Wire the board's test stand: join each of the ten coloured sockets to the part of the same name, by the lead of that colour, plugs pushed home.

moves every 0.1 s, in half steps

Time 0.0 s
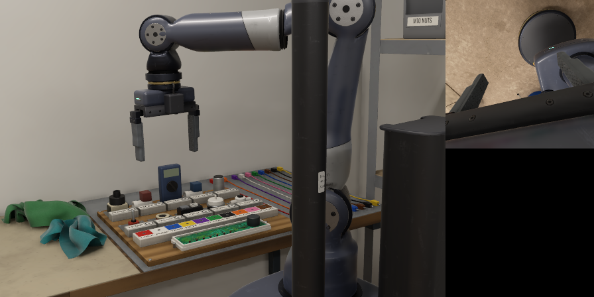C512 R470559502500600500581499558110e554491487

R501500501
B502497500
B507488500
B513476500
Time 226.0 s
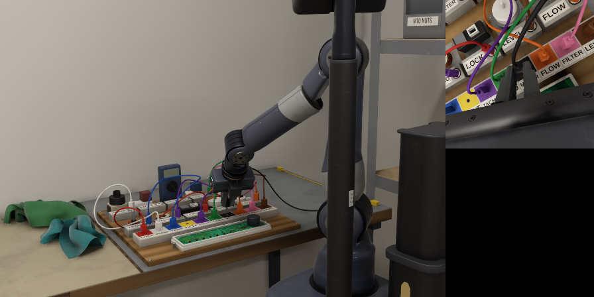C512 R499619603486582556597500524013e566515543

hold
hold
R501498501
hold
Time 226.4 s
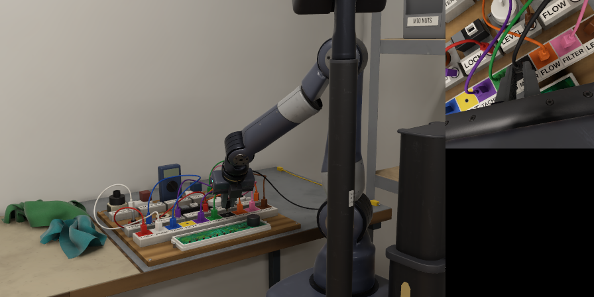C512 R499620602486582556597500524013e566515543

hold
R501508501
R501516501
R501516501
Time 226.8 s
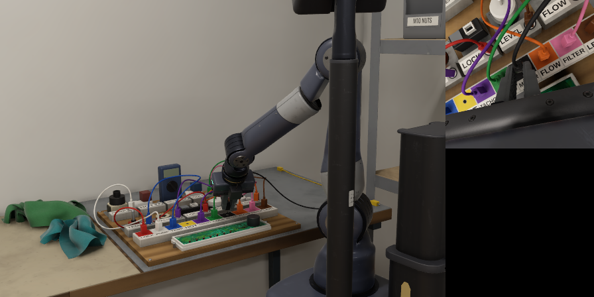C512 R500621603486582556597500524013e565515544

R501512501
R501514501
R500516500
hold
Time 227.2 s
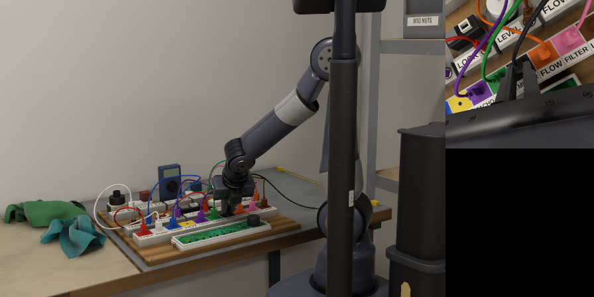C512 R500624603486582556597500524013e562515545

R500506500499498499500
R500506500
hold
R500506500
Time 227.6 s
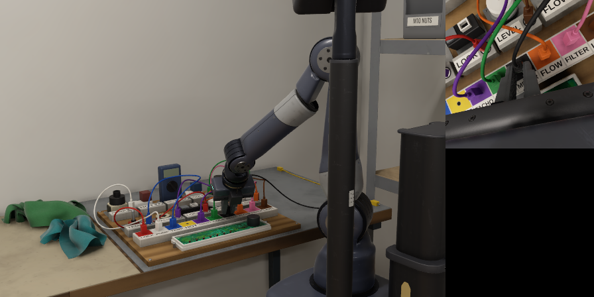C512 R500624603486582556597500525013e562515545

R500510500
R500514500
R500518500
R500518500
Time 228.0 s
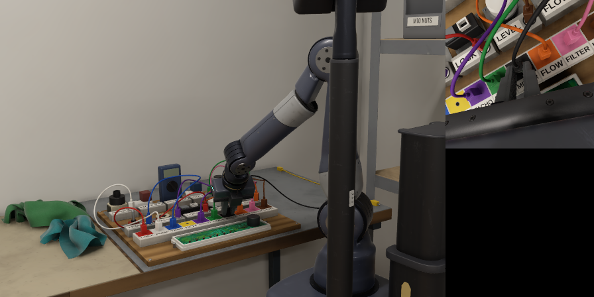C512 R500625603486581556597500525013e561515545

R500520500
hold
hold
R500510500
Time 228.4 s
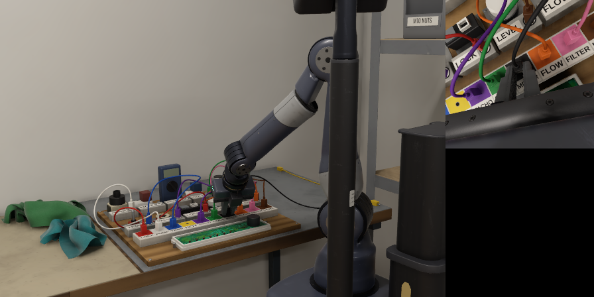C512 R500625603486581557597500525013e561515545

R500502500496500499510
R500500500
R500498500
R501498499
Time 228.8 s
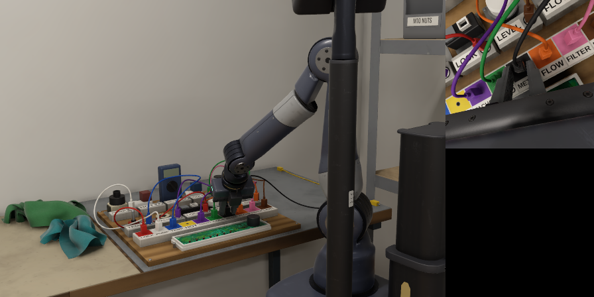C512 R499625603486582556597500525023e561516545

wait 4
R501500501
R501502504
R503502506
hold
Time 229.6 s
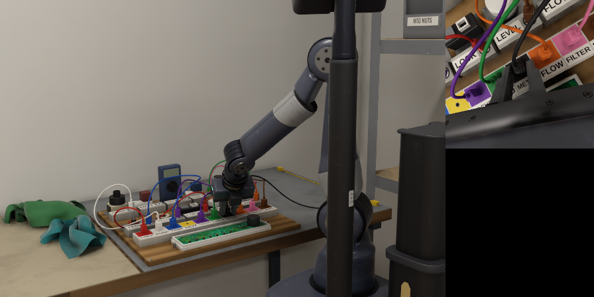C512 R500625603486582555597500525023e561515545

hold
hold
R503484489
R507466479
R507440476494498497500
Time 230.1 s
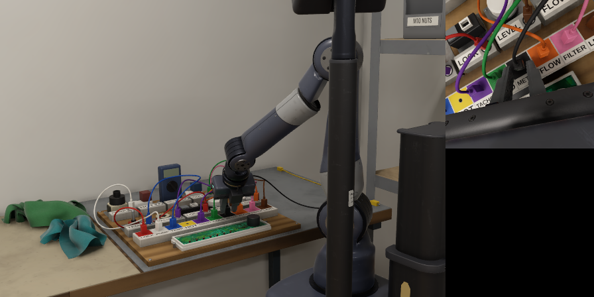C512 R500622601486582556597500525023e565515543

R507422482490494493500
R506412489486490486500
R507410496482486482511
R521414504476484479500
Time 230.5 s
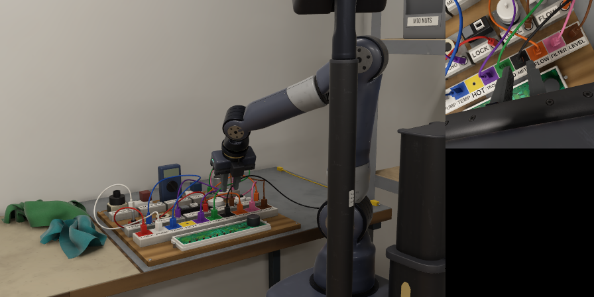C512 R501604598490588547595494531024e577515538

R542424514473482476500
R566452524473482473500
R586478532470480470500
R595500535469478469500
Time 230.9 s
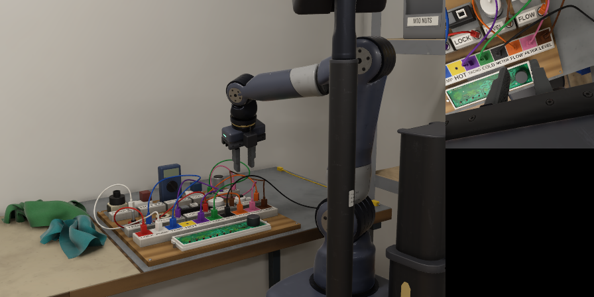C512 R514592603503596527587485546034e577516535

R596514534469478466500
R593522534469478466500
R592526535467478468500
R595528535467478468500
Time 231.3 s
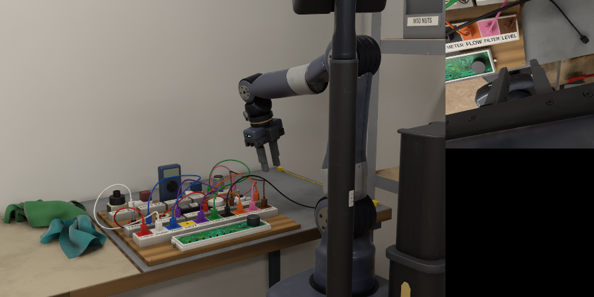C512 R532595609520598508576480562034e569515541

R593528534469476466500
R592528535469476466500
R592530535467478465500
R595530535469478466500
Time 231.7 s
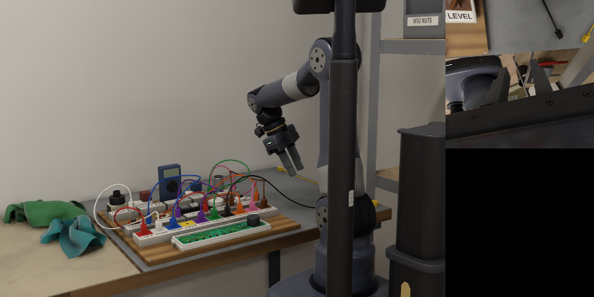C512 R553602617545589488557482580034e563516554

R599532537469476466500
R599534537470478468500
R598538535472478469500
R592546535475480472500
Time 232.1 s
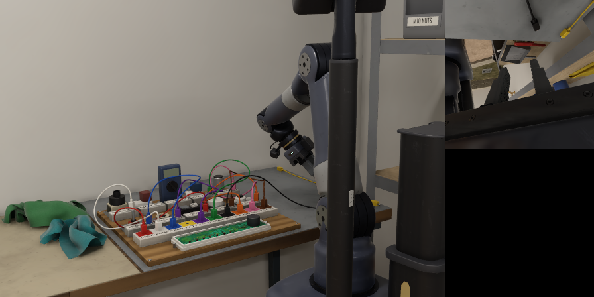C512 R574609625566572478540491591034e559520570

R583556532477482475500
R565562525482484479500
R547564518487488484500
R527552510
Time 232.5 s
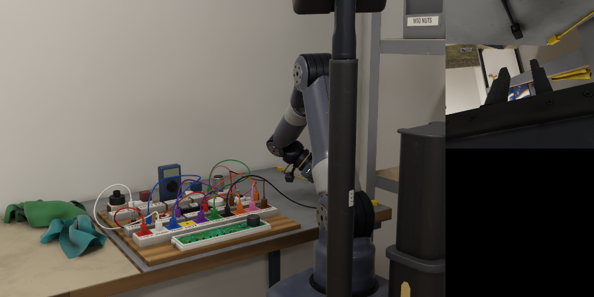C512 R588621630578558476530500595034e558527585

R513534504
R503516500
hold
hold
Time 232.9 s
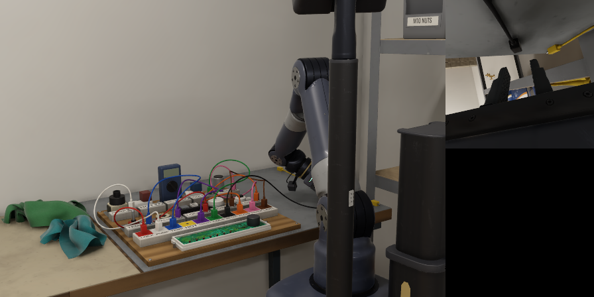C512 R590626630578557476529500596034e557529589

hold
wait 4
R501512501500498500491
R501526504500496500500
R501530504
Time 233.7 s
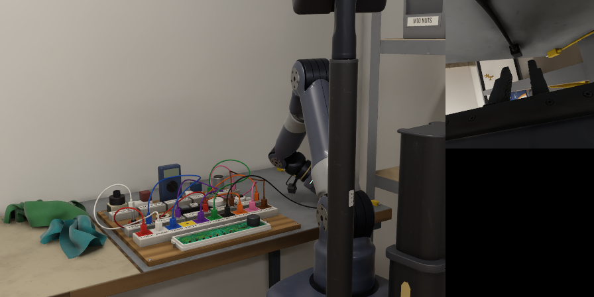C512 R590629631579557477528500596025e557530590

R501524501
R500520500
R500514500
R501508499
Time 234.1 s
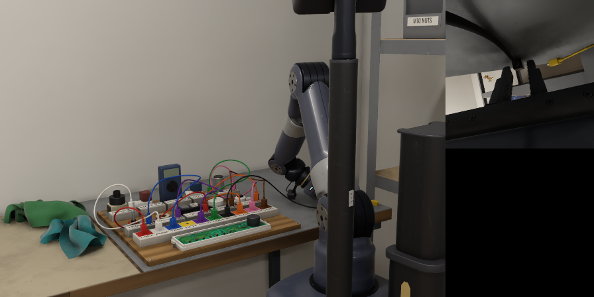C512 R590634631579557477527500596025e556532593

R501504499
hold
hold
R500498500500500500475
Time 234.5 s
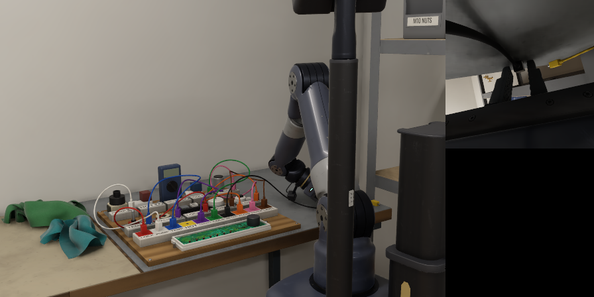C512 R590634631579557478527500596025e556533594

hold
hold
R501500499
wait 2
R501480499
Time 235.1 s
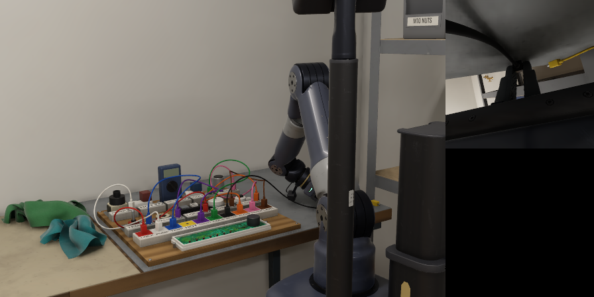C512 R590634631579557477527500596013e556533594

R501456499
R500424497501500507500
R497404497504500513500
R482396499507502518500
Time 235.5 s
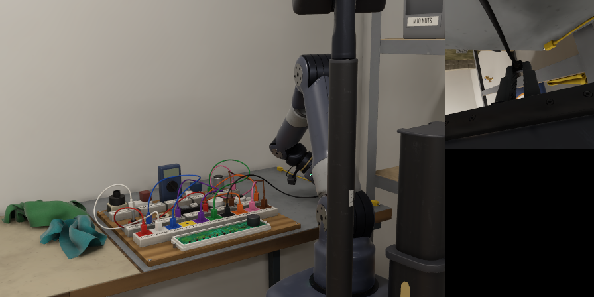C512 R590622631577560478527500596013e559525582

R462402501509502523500
R436418504509500525500
R417434507509500528500
R404450509507502530500
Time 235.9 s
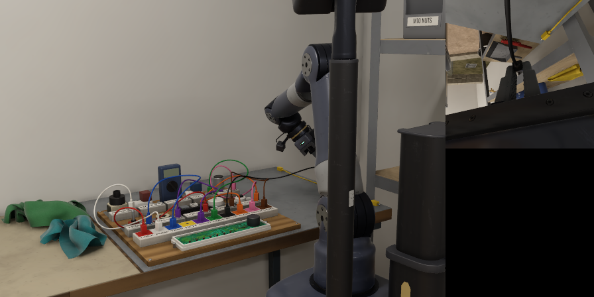C512 R577601632563576483528499596013e561520568

R397460510509502531500
R394468510511502534500
R393470511513502535500
R393472511511502537500
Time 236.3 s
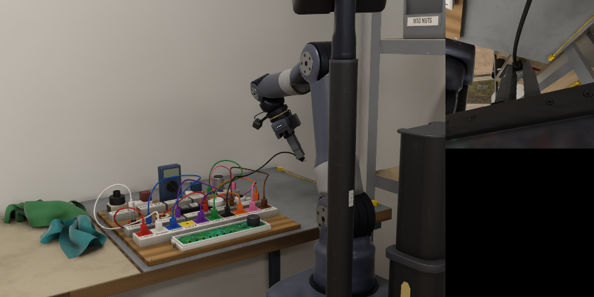C512 R554593635543590489530498595013e560518564

R393474511510502535500
R391474510511502537500
R391474510511502537500
R390476511513502538500
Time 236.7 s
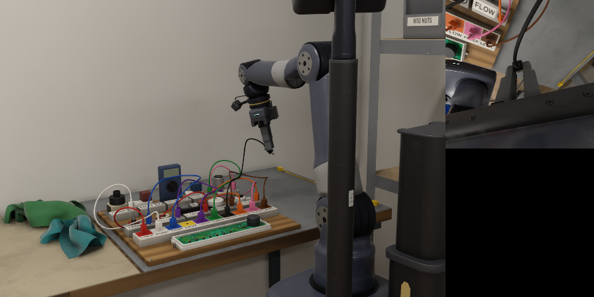C512 R530587637518598496531498595013e558518563

R388478513513502538500
R390484511511502537500
R388488513511502537500
R388498513511502537500
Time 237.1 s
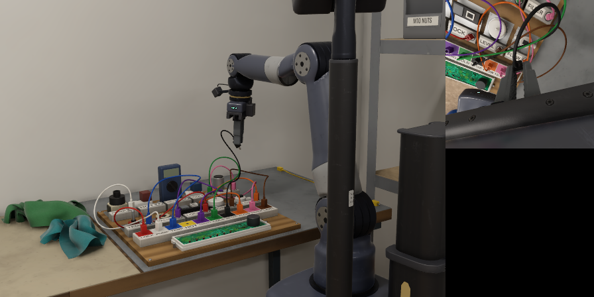C512 R506583639491599505533498595013e556519563

R388508513511502534500
R388522513511502534500
R395536511510502533500
R405560510509502531500
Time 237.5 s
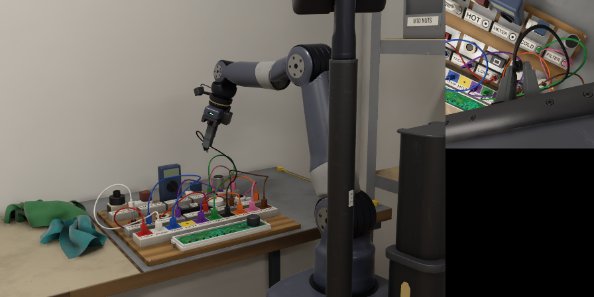C512 R483587642468594513534499594013e552520565

R419578510510502530500
R441596509510502527500
R459604507507502524500
R479604504504502518500
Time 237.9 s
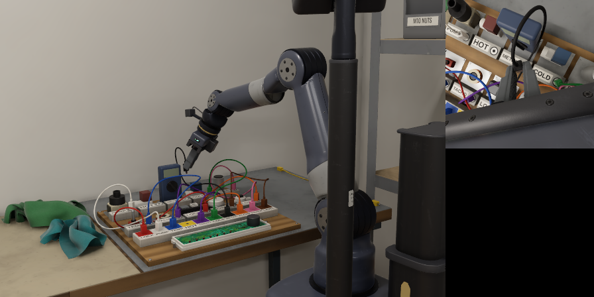C512 R469605643450585518534500594013e547522570

R494590503503502511500
R501562501
R501542499
R501520499
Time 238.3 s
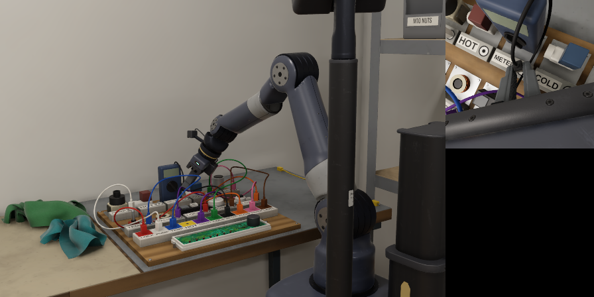C512 R468620643446582520535500594013e543525574

hold
hold
hold
hold
